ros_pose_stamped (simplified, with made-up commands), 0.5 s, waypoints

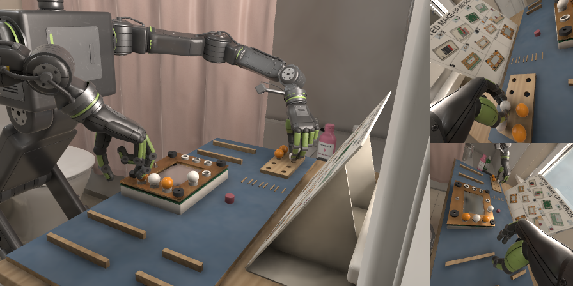R 452 -212 139, -1 0 -100, 58 82 -1, 37, tips 15 21 124, 24 73 125, 6 73 125, -10 40 66, -21 39 59. L 624 290 51, 1 0 -100, -65 76 0, 18, tips 15 -29 124, 24 -62 125, 6 -62 126, -10 -40 66, -21 -39 60. Base. Camera 894 -661 423, -46 82 -34, 87 50 3
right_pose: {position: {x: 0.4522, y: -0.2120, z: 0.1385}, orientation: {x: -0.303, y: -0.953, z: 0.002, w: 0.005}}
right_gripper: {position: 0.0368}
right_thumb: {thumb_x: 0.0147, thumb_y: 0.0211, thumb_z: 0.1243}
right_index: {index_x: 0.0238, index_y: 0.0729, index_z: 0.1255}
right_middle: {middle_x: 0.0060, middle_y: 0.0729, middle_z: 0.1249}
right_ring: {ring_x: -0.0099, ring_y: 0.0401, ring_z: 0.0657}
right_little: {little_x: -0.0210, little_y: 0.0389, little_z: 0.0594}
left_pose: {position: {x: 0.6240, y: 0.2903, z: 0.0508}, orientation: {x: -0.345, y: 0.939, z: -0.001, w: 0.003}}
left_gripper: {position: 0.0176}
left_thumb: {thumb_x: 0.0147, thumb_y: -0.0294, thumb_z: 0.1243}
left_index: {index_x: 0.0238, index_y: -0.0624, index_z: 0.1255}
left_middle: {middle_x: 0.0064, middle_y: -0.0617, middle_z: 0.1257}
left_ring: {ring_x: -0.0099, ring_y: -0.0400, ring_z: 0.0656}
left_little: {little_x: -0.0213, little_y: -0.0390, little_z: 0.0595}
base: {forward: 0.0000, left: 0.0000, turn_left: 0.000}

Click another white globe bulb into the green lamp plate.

right_pose: {position: {x: 0.4525, y: -0.2114, z: 0.1385}, orientation: {x: -0.303, y: -0.953, z: 0.003, w: 0.005}}
right_gripper: {position: 0.0378}
right_middle: {middle_x: 0.0060, middle_y: 0.0732, middle_z: 0.1249}
right_ring: {ring_x: -0.0100, ring_y: 0.0400, ring_z: 0.0649}
right_little: {little_x: -0.0214, little_y: 0.0389, little_z: 0.0593}
left_pose: {position: {x: 0.6239, y: 0.2906, z: 0.0619}, orientation: {x: -0.345, y: 0.939, z: 0.001, w: 0.001}}
left_gripper: {position: 0.0007}
left_thumb: {thumb_x: 0.0177, thumb_y: -0.0514, thumb_z: 0.1163}
left_index: {index_x: 0.0218, index_y: -0.0514, index_z: 0.1215}
left_middle: {middle_x: 0.0057, middle_y: -0.0495, middle_z: 0.1204}
left_ring: {ring_x: -0.0099, ring_y: -0.0399, ring_z: 0.0603}
left_little: {little_x: -0.0203, little_y: -0.0400, little_z: 0.0542}
base: {forward: -0.0003, left: 0.0002, turn_left: 0.000}
